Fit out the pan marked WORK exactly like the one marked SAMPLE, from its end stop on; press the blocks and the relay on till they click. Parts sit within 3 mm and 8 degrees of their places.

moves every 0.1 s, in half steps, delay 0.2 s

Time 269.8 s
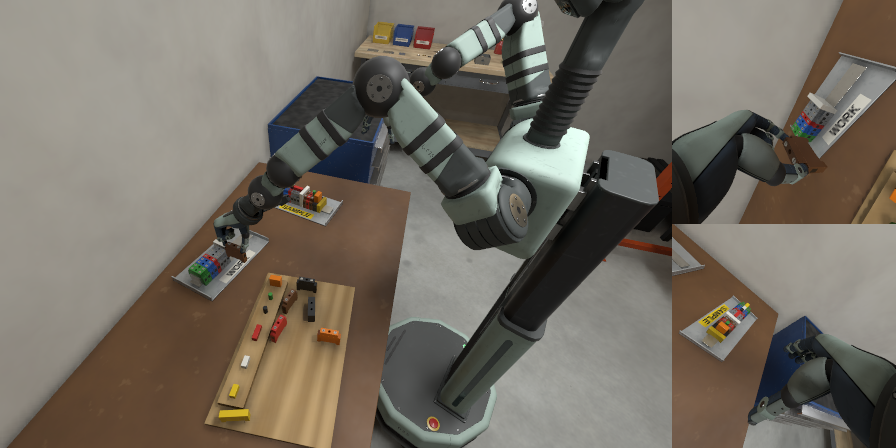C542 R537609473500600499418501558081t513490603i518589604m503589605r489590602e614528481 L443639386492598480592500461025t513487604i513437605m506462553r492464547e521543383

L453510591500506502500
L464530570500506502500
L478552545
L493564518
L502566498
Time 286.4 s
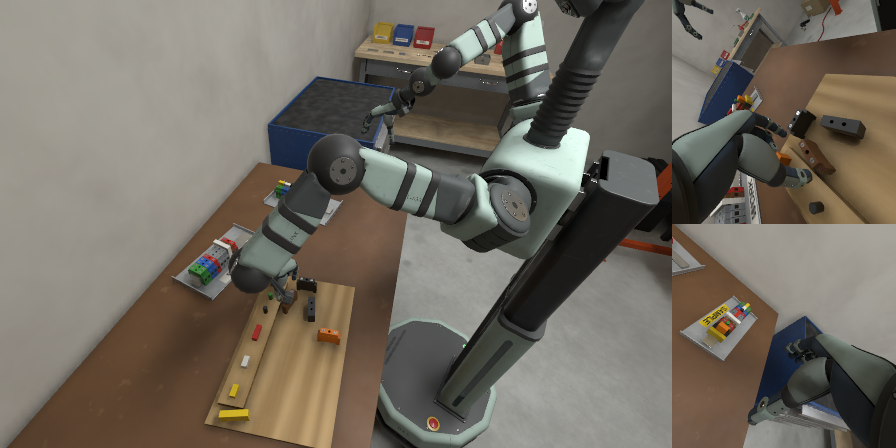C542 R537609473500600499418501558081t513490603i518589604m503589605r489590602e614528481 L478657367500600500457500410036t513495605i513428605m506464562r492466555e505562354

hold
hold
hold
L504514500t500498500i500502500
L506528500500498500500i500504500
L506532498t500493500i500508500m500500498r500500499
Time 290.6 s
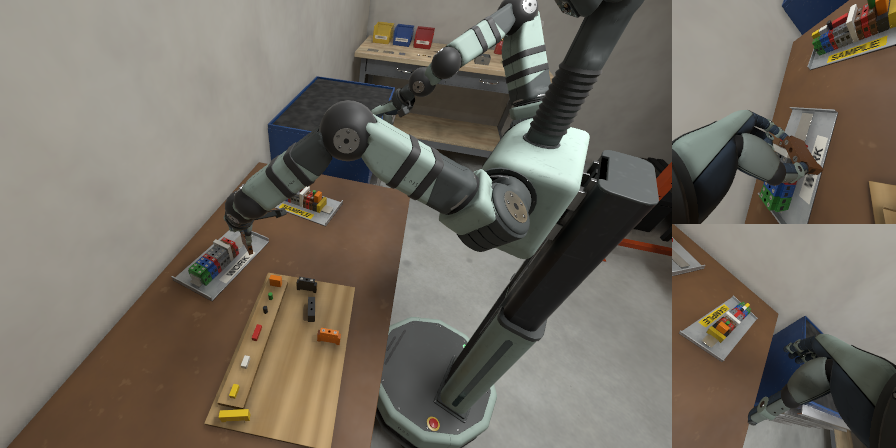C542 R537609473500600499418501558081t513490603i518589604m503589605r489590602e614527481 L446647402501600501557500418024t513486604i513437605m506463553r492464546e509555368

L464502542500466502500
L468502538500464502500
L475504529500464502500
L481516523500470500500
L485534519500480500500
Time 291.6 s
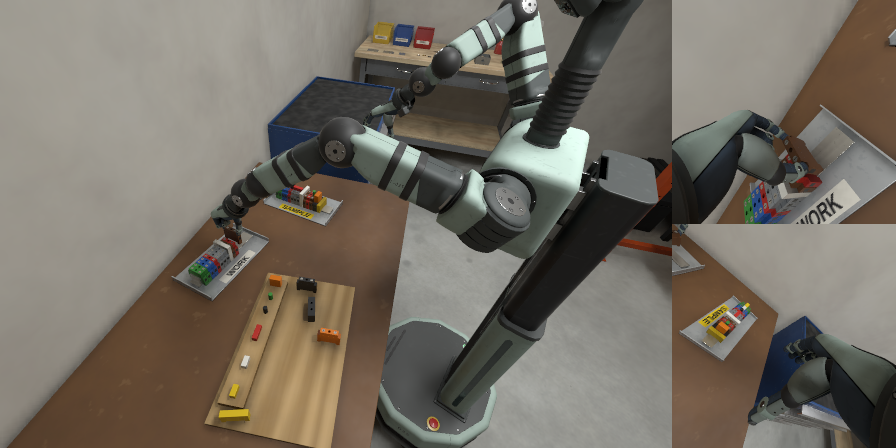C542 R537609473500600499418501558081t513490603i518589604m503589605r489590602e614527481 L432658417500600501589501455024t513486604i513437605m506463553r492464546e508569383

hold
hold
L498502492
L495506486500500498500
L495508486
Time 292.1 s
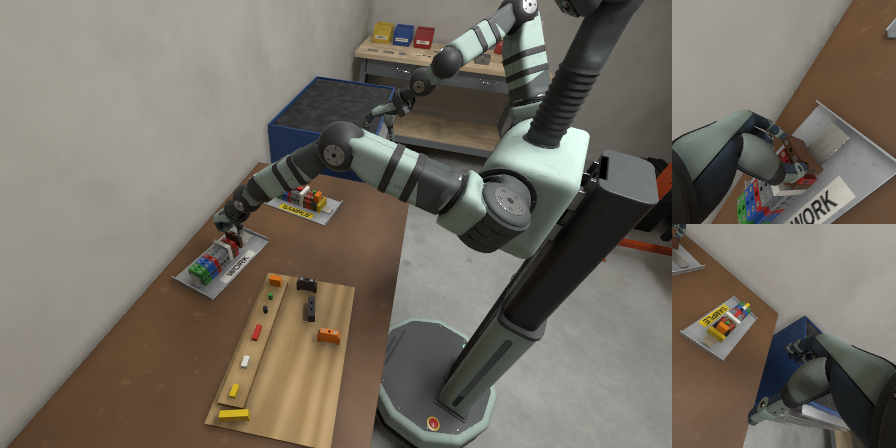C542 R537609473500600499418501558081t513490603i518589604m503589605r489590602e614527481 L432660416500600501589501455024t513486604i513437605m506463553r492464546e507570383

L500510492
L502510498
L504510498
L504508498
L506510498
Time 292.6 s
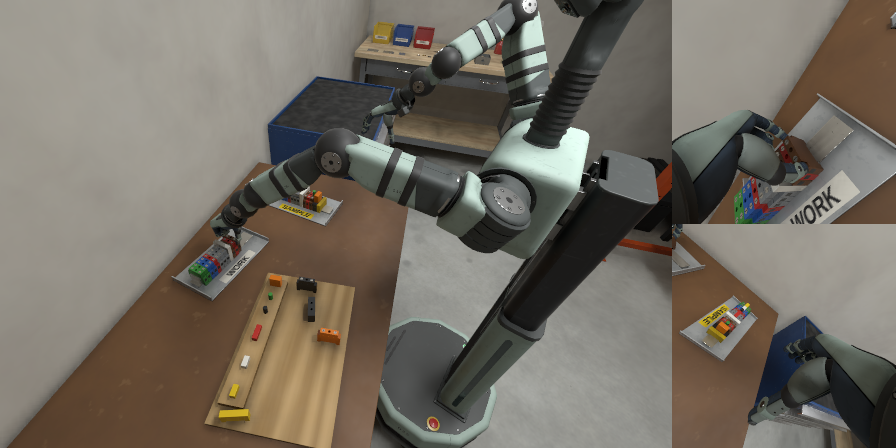C542 R537609473500600499418501558081t513490603i518589604m503589605r489590602e614527481 L431663414501600501589500455024t514486604i513437605m506463553r492464546e506573382

L504510498
L504510498
hold
hold
L504504498t500493499i500506499
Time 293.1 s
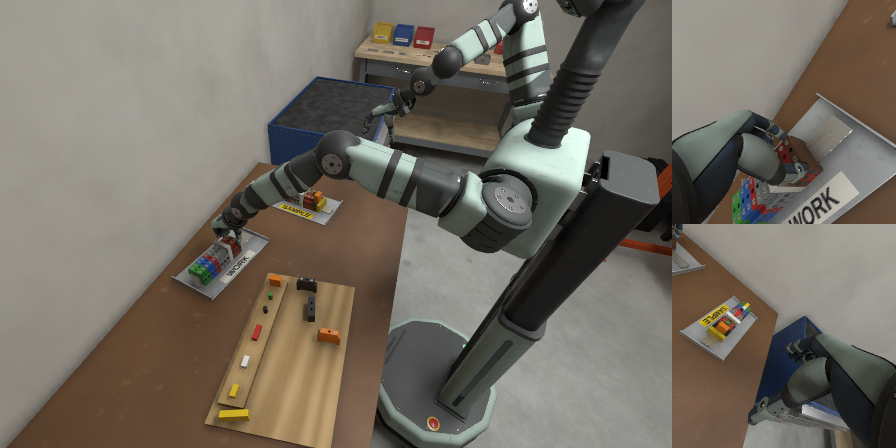C542 R538608473500600499418501558081t513490603i518589604m503589605r489590602e614528481 L431664414500600502589501455024t514487605i513437605m506463553r492464546e506574382

L504500498t500499500i500500501
L504498498t500501500i500499500
hold
Lt500501500
Lt500501500i500499500
Lt500505500i500495500
Lt500506500i500491500m500501504r500501504
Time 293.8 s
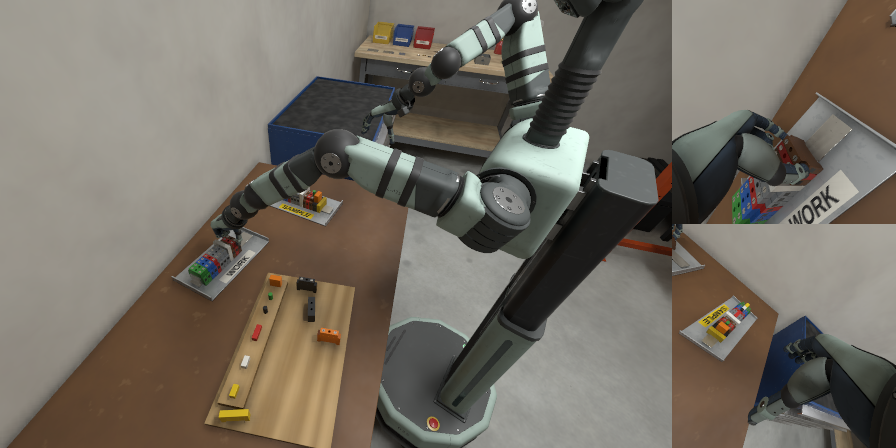C542 R537609473500600499418501558081t513490603i518589604m503589605r489590602e614528481 L431664414501600501589500455027t514488605i513435605m506463553r492464546e506573382

Lt499505500i499493500m500500505
Lt499502500i499497500m500499506r500501504
L502494500m500500505r500501505
L504476498t500504500i500497500m500501504
L510458493500502500500t500505500i500495500m500501503r500501504
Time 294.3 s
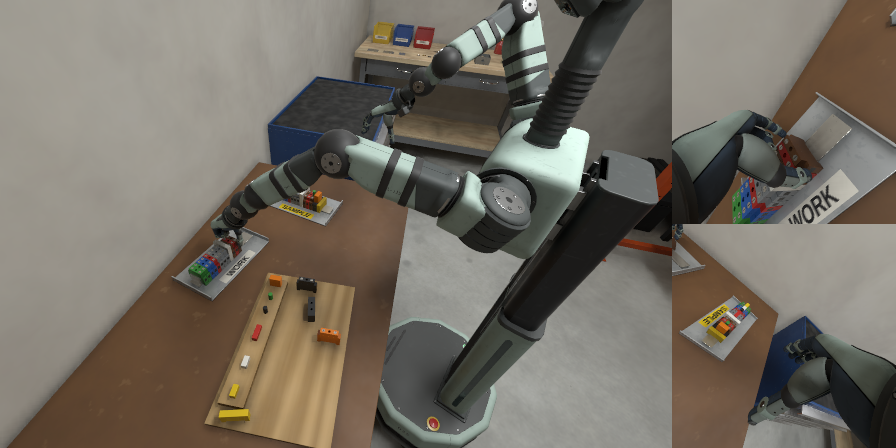C542 R537609473500600499418501558081t513490603i518589604m503589605r489590602e614527481 L431664414501600501589500455037t513494605i512427605m506463558r492465551e506573382

L525454483498510502500r500500502
L542460468498520504500
L560474453496530504500
L571486442494534504500
L575492438494536504500
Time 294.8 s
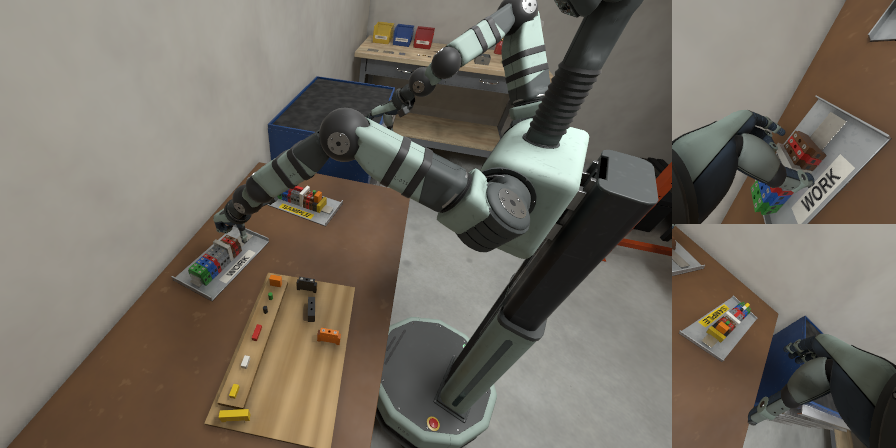C542 R537609473500600499418501558081t513490603i518589604m503589605r489590602e614527481 L437655409499600500584501446043t513499605i512422605m506464562r492466555e508562379

L575492438494536504500
L575494438494536502500
L577496438494536504500
L577500438494536504500
L577502438496536506500
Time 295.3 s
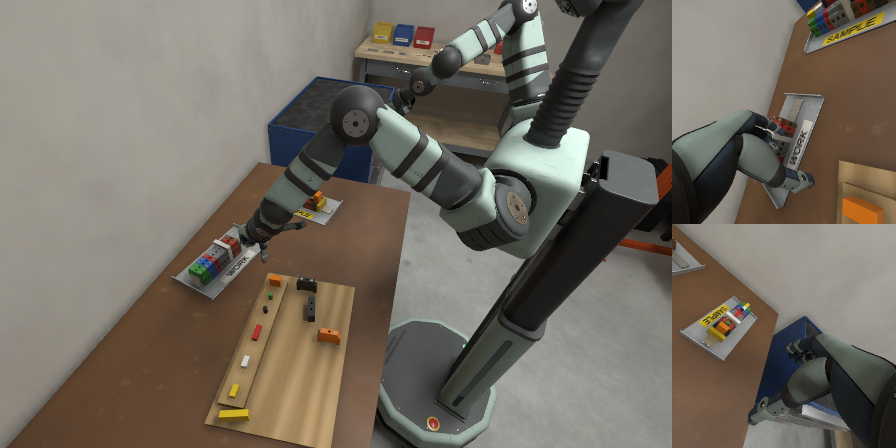C542 R537609473500600499418501558081t513490603i518589604m503589605r489590602e614528481 L457653392493600496561501421044t513499605i512422605m506464562r492466555e512550371

L577504438498536506500
L577506438498536506500
L575510438496538506500
L575510438496538506500
L571510442496536506500
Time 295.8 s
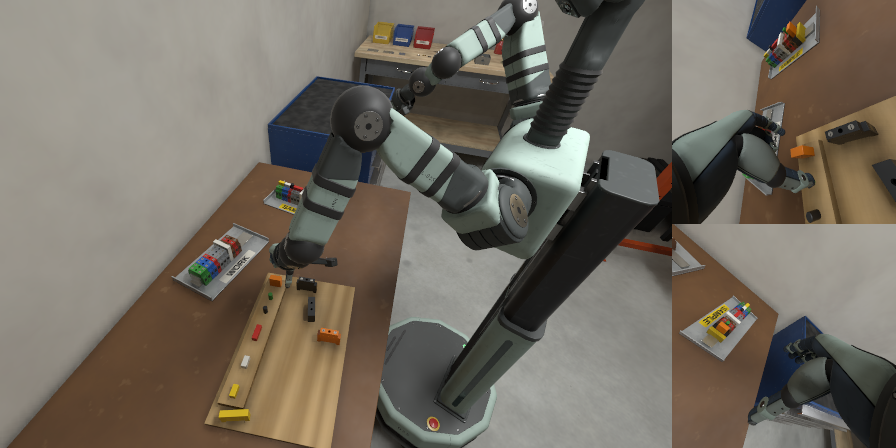C542 R537609473500600499418501558081t513490603i518589604m503589605r489590602e614528481 L475654377486599496535501407044t513499605i512422605m506464562r492466555e513546359

L563512449498534506500
L546520466498522504500
L527528481498510502500
L514520491
hold
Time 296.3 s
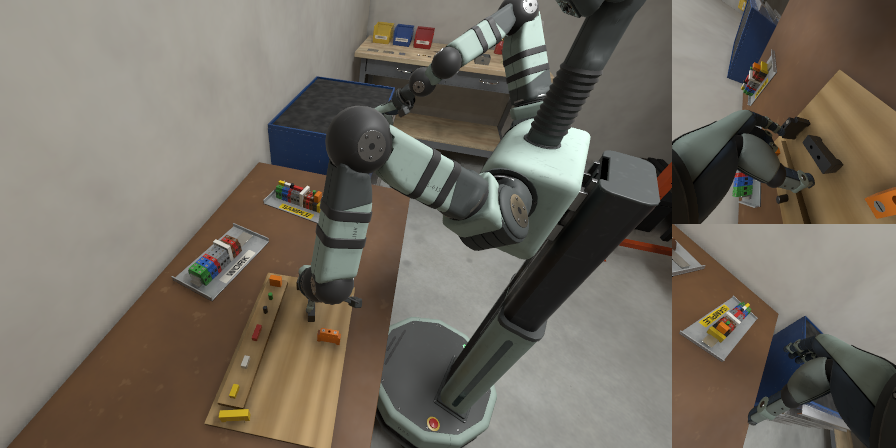C542 R537608473500600499418501558081t513490603i518589604m503589605r489590602e614528481 L492659363479598499506500400044t513499605i512422605m506464562r492466555e511549349

hold
hold
L504512500500498500500
L506528498
L504532498500498500500
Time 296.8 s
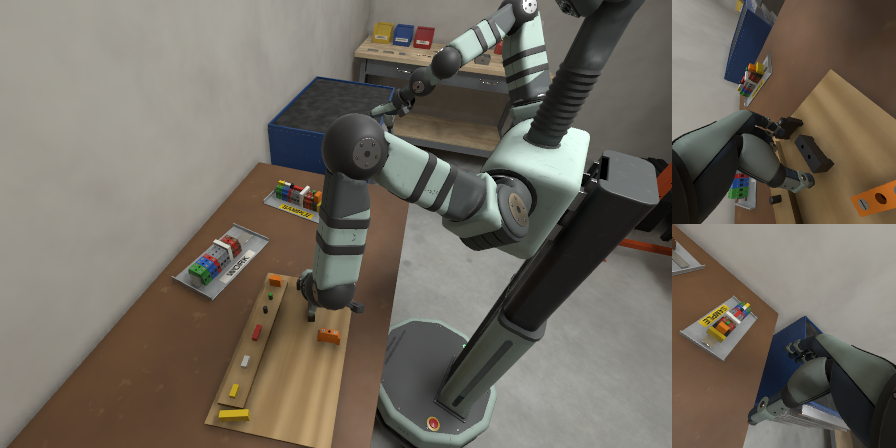C542 R537609473500600499418501558081t513490603i518589604m503589605r489590602e614528481 L493661362479598499505500400044t513499605i512422605m506464562r492466555e510551348

L502528500
L502516500
hold
hold
Lt500499500i501502500
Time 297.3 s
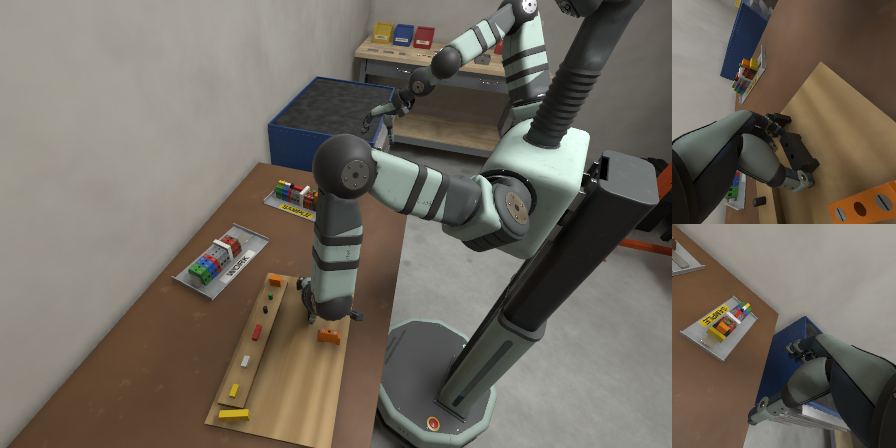C542 R537609473500600499418501558081t513490603i518589604m503589605r489590602e614528481 L493668362480598499506500400044t513499605i512422605m506464562r492466555e507558346

Lt500496500i501505500
Lt500496500i500505500
Lt500496500i500506500
Lt500496500i500506500
Li500505500
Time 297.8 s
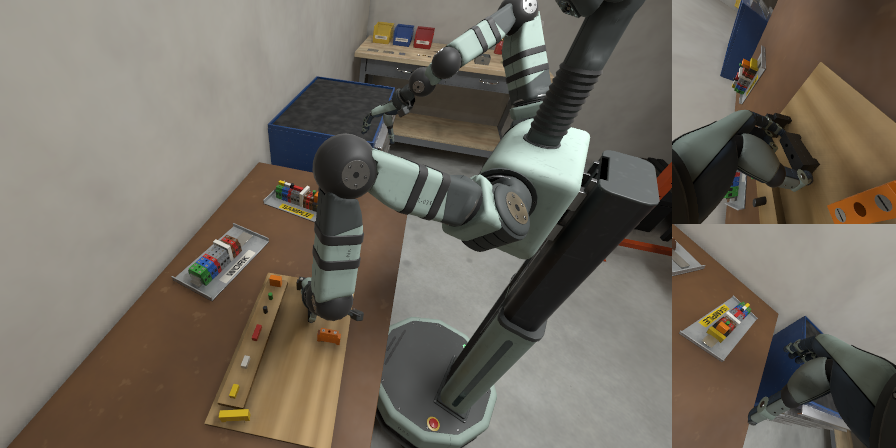C542 R537609473500600499418501558081t513490603i518589604m503589605r489590602e614528481 L493668362480598499506500400038t513496605i513427605m506464562r492466555e507558346

Lt500501500i500501500
Lt500495500i500507500r500500499
Lt501487500i501513499m500500497r500500497
Lt501482499i501517498
L504494500
L504476500t501481498i502517497m500500497r500500498
L500456502r500500498
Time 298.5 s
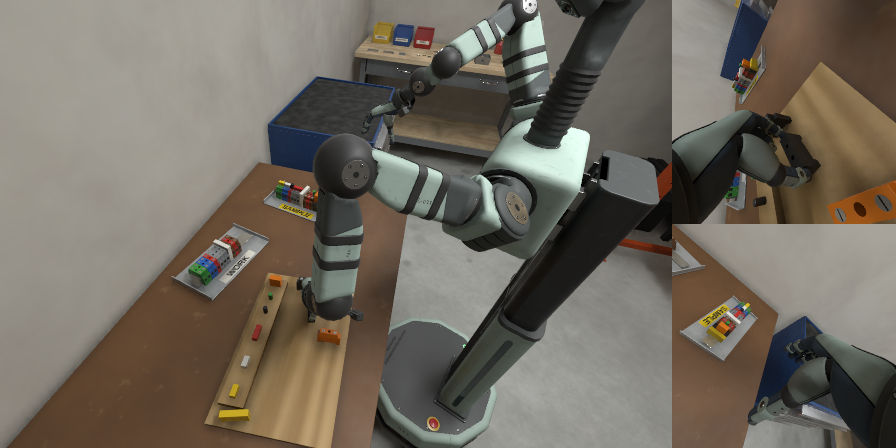C542 R537609473500600499418501558081t513490603i518589604m503589605r489590602e614528481 L493668362480598498506500400033t513494605i513432605m506464559r492466553e507558346

L491438515500496500500i502518497m500500497r500500498
L477432527500490500500m500500497r500500498
L460450544500480500500
L443474559500470500500m500500498r500500498
L432486570500464502500
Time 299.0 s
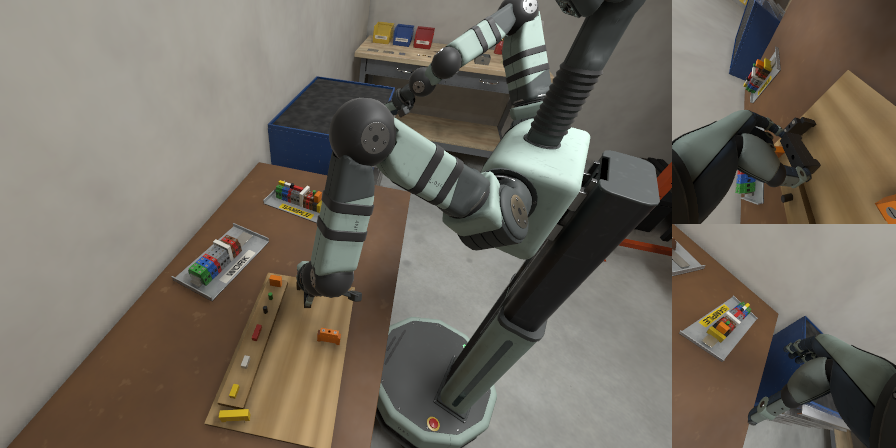C542 R537608473500600499418501558081t513490603i518589604m503589605r489590602e614528481 L490655365480598497512500401033t513493605i513432605m506463555r492466550e512547351

L428490574500462502500
L430490574500462500500m500499499r500499499
L430492576500464500500
L430494576500464502500
L428496574500462502500
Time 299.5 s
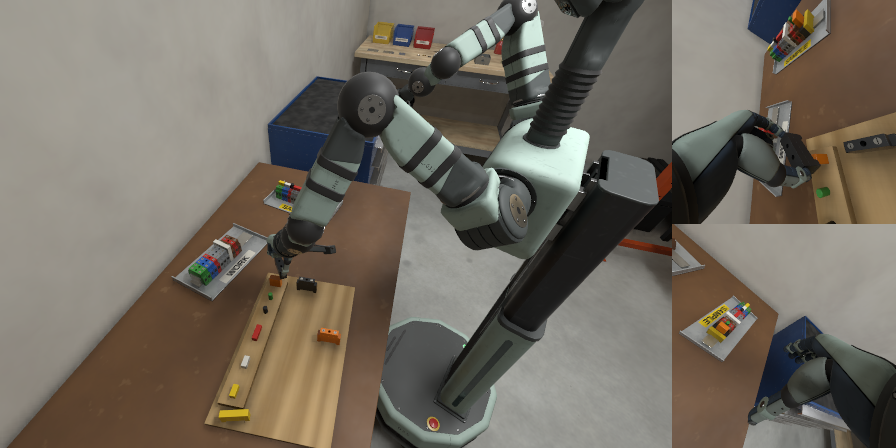C542 R537609473501600499418501558081t513490603i518589604m503589605r489590602e614528481 L470652384482598491543499410033t513493605i513432605m506463553r492465548e515544367

L428498574500462502500r500499499
L428500574500462502500
L428502574500464502500
L430504572500464502500
L433506568500462500500
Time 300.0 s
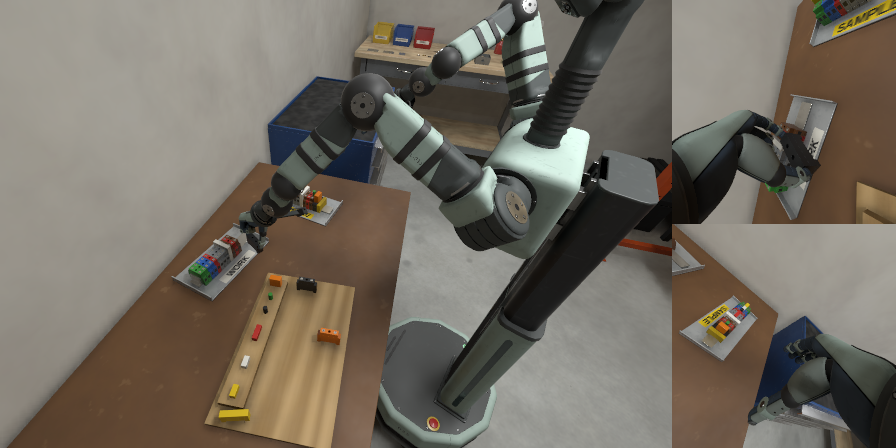C542 R537609473500600499418501558081t513490603i518589604m503589605r489590602e614528481 L452652402485598486569500428033t513493605i513432605m506462553r492464547e517549384

L441510561500464500500
L458526544500474502500
L475544525500484502500
L490550507
L504544496
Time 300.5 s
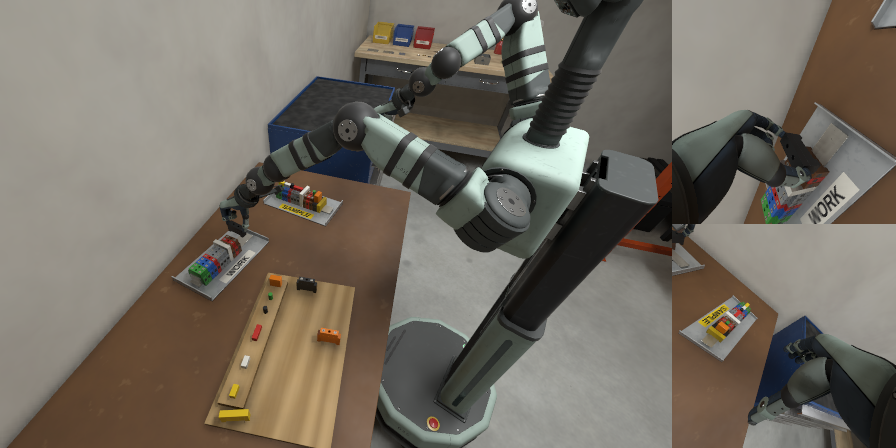C542 R537609473500600499418501558081t513490603i518589604m503589605r489590602e614527481 L435657420491598482589500453033t513493605i513432605m506462553r492464547e514565394

L508526494
hold
hold
hold
hold
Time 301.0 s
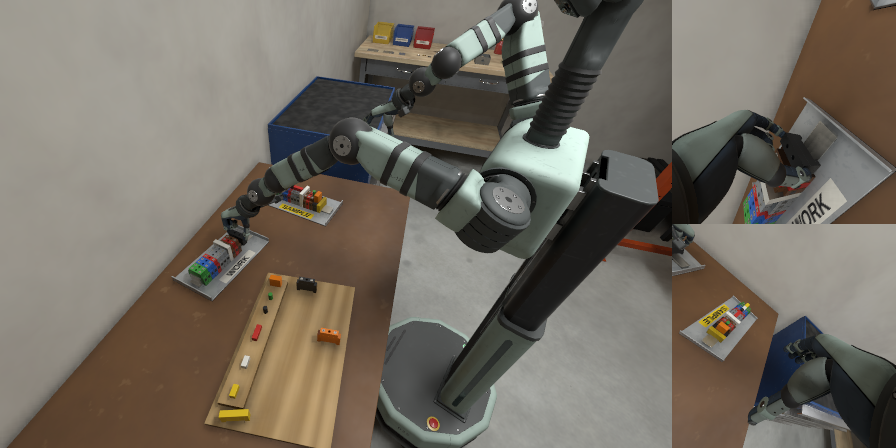C542 R537609473500600499418501558081t513490603i518589604m503589605r489590602e614527481 L434665420491598482589500455033t513493605i513432605m506462553r492464547e513573395

hold
L502498498
hold
L502498498
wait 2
L502498500
L500502496502498500500
L497506490
L495508488502500500500
